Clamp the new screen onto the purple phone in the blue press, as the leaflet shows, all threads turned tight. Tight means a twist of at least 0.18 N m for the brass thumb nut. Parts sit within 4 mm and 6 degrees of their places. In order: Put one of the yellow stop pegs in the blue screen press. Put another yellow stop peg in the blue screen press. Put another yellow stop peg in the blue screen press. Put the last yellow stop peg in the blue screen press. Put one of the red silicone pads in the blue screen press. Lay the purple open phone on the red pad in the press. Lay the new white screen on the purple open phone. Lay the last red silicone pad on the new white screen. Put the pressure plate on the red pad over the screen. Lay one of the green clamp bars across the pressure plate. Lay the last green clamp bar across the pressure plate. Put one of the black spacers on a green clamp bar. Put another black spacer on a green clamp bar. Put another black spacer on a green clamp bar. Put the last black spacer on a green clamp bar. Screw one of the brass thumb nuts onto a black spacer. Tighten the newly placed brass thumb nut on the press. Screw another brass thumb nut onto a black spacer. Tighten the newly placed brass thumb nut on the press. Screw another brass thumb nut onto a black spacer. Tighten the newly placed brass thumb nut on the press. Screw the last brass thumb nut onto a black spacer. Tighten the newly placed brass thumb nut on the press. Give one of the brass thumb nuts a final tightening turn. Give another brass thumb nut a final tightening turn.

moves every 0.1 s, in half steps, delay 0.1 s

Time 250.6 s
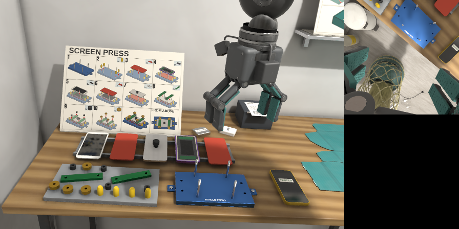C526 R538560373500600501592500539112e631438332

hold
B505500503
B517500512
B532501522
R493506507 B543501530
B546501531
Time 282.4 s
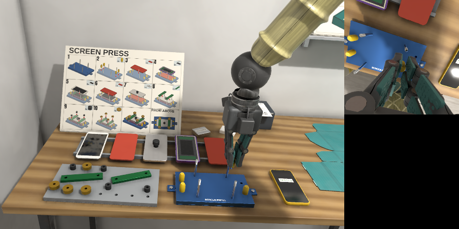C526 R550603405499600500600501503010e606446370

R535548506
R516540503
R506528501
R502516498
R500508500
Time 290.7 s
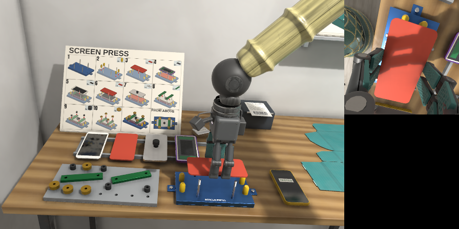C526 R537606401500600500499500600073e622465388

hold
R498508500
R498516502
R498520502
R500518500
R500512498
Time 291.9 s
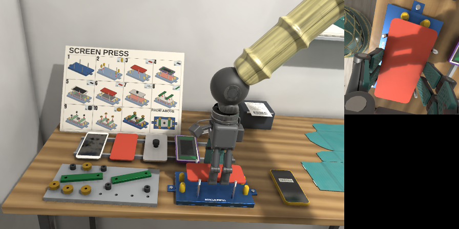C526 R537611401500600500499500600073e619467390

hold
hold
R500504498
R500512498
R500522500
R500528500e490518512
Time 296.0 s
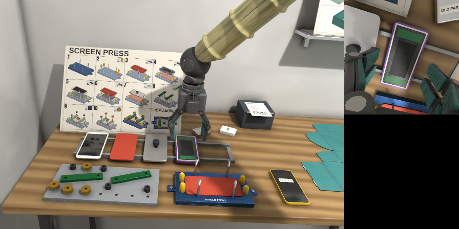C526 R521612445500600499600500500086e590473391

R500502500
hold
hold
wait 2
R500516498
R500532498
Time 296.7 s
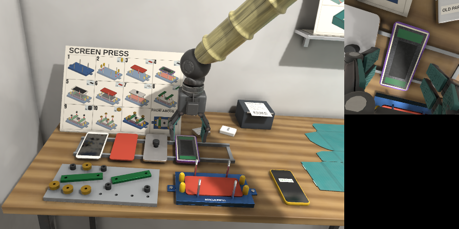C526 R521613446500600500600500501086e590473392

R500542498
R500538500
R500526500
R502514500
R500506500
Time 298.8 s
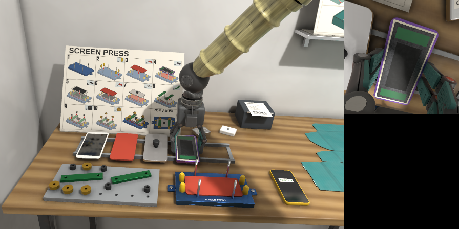C526 R521622445500600500600500501073e587479394

R500474498
R502452488500488500500
R509430473500468500500
R516426452500444500500
R525442433500424500500e575462486
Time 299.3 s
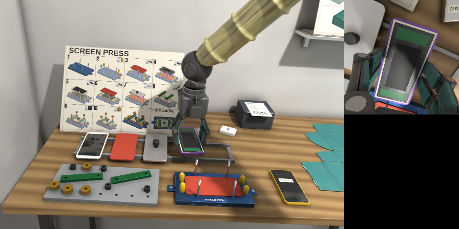C526 R522611442499600501598500517073e592472391

R530466418498410500500e580476493
R531484412498406500500e575488499
R532496408498406500500e569494499
R532498406498406500500e565498501
R531498412498412500500e559502502
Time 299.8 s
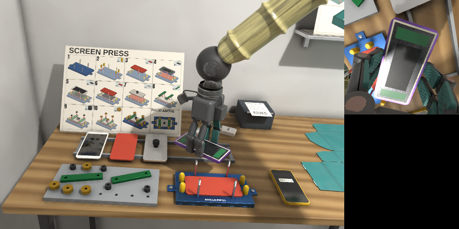C526 R530605419500600501553500585073e611465389

R527498421498420500500e552504503
R521500437498440500500
R516502454498464500500
R509504473500484500500
R504504489
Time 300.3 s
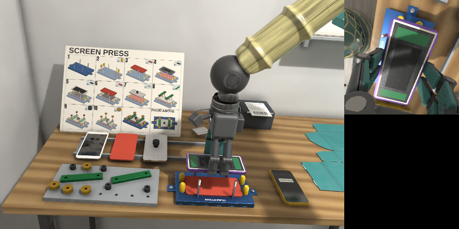C526 R536605402500600500500500600073e622465388

R501504496
R500502498498500500500
hold
hold
R498504500
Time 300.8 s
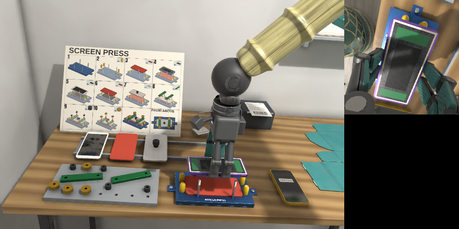C526 R537606401500600500499500600073e622465388

R498512500
R500522500
R500530500
R500536500e482516513
R498536500e482518513
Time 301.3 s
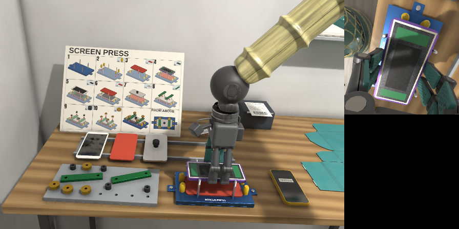C526 R537611401500600499499501600073e620467390

R498528500e484512510
R500518500502502500500e489506506
R500512498e493506505
R500514498e493506503
R500514500e491506503
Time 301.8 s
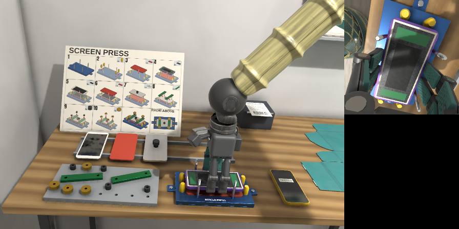C526 R537618401500600500500500600073e616470393

R500512500e491506505
R500510500e493504505
R500510500e493504503
Re496504501
hold
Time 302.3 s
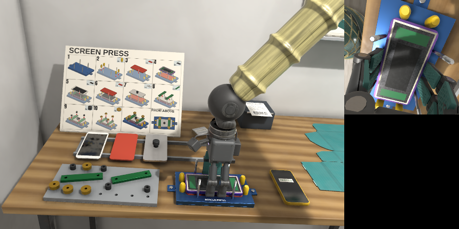C526 R537621402500600500500500600073e614472394

hold
hold
R498500498500500500510
hold
hold
R500500500
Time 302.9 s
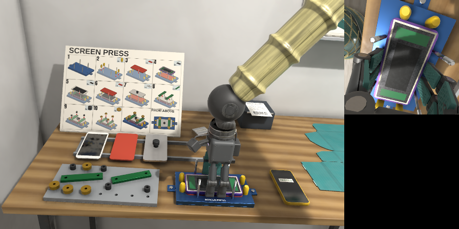C526 R536621401500600500500500600073e613472394

hold
hold
hold
hold
R500498500
R500486500
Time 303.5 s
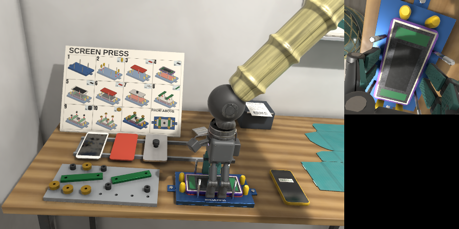C526 R537621401500600500500500600083e613472394

R498466500
R492436501
R485414506500504500503
R474410512500516500500e527468474
R462420518500528500500
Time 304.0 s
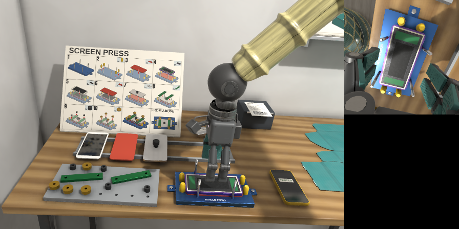C526 R534607402499600500502500600086e618466389

R445442527500534500500
R432462533498536500500
R423480536498538498500
R421492537500538500500e424508503
R421500537502538500500e424514505
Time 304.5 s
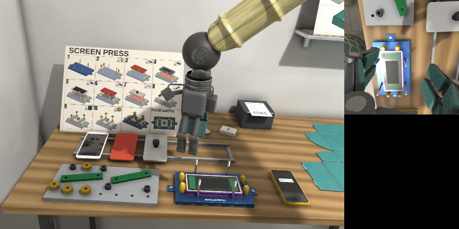C526 R518595410500600500534500594086e610462386

R421502537502538500500
R419502537502536500500
R419500537502536500500
R421500537502536500500
R421500537502538500500e429528498
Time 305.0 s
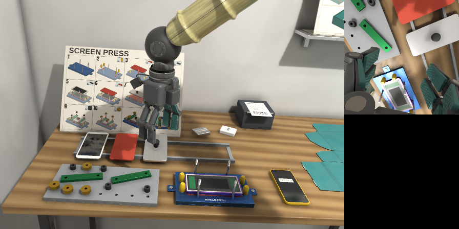C526 R496595421500600500565500576086e589466386

R421502537500538500500e431534501
R421502537500536500500e428532496
R421500537502536500500e428532492
R421500537502538500500
R421500537502538500500
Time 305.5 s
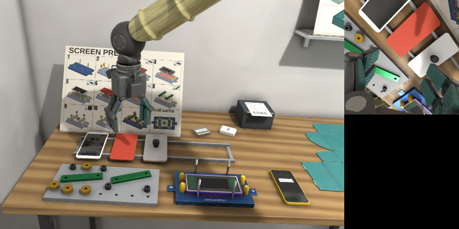C526 R475595431501600500587499549086e569475385

R420502539502536502500
R423506538502536500500
R425514536502538500500
R430534533502536500500
R440552528502532500500e443580501
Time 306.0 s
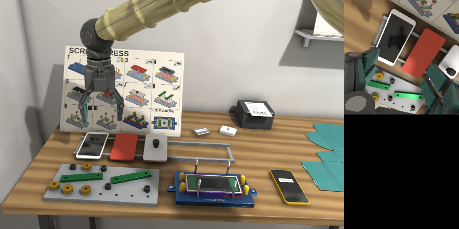C526 R454597441501600500599500516086e548489383

R460564522502524500500
R478564512502512500500
R491552505502504502500
R498536502
R502522500502500500500
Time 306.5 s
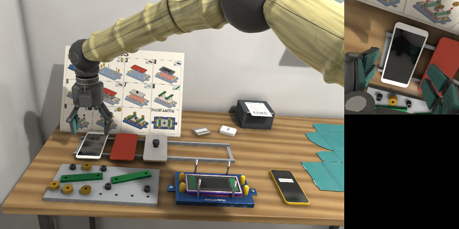C526 R446612445500600500600500501086e537506383

R502510500
hold
R500500498
hold
R500500500
hold
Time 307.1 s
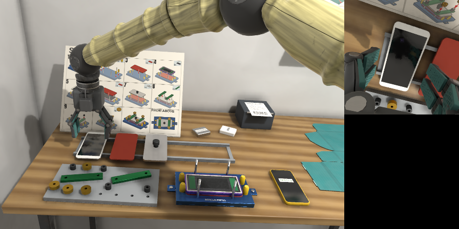C526 R446614445501600501600499501086e537508383

hold
R500514498
R502528498
R500536500
R500534500
R500526498
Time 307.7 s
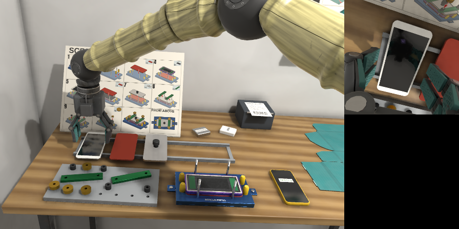C526 R446619445501600501600499501086e536511384

R500514498
hold
hold
R500500500500502500480
hold
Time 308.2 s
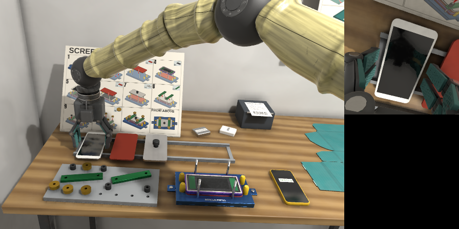C526 R446622445501600501600499501086e535513384

R500500500500500500500
hold
hold
hold
R500500500500500500490
hold
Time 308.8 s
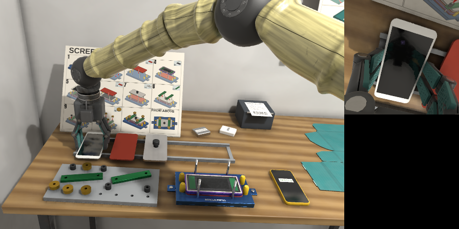C526 R446623445501600501600499501072e535513384

R502500500
hold
hold
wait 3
R500486498
R502468498
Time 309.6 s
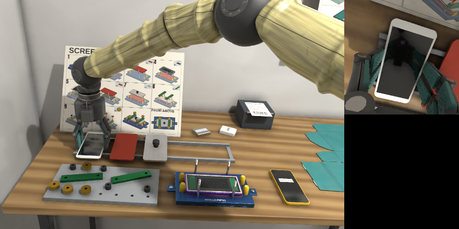C526 R446622445501600501600499501072e536513384

R515442492500494500500e526452502
R531426485500488500500
R546432477500476500500
R560452472498468500500
R566476467498464500500
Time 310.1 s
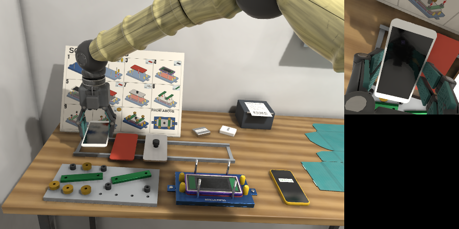C526 R452609442500600501599500510072e543498384

R570488467498462500500
R573494466498462500500
R573496466498462500500e568458516
R573500466498462500500e568464516
R573500466498462500500e567466511
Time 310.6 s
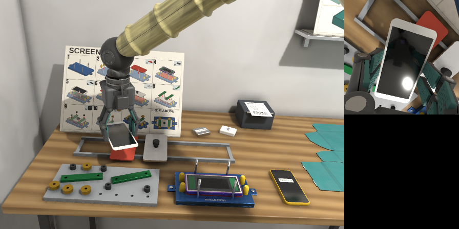C526 R471605433500600501590500544072e560482386

R573500464498462500500e565470509
R571496463500462500500e566470507
R573498466500462498500e566474507
R573500466498462498500
R573500466498464500500
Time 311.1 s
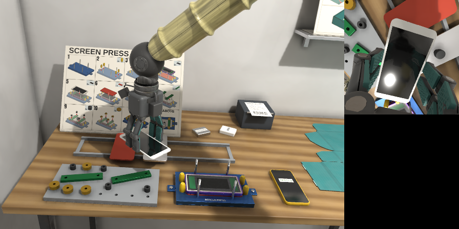C526 R490605423499600501569500573072e578474388

R573498466498464500500
R573498466498462500500
R571498465498462500500
R571500465500462500500e568488503
R571498465500464498500e568490503
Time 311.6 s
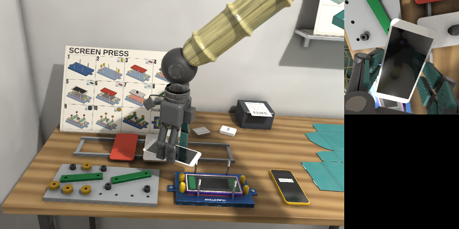C526 R510605414499600500539500592072e597468389

R573498464500464498500
R571498465498464500500
R566500467498468500500
R560500472498474500500
R544502477500484498500
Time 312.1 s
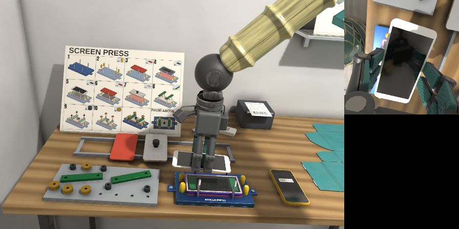C526 R529605405499600500507500600072e615465389

R529502485500494498500
R515504492e514502500
hold
R502502500
hold
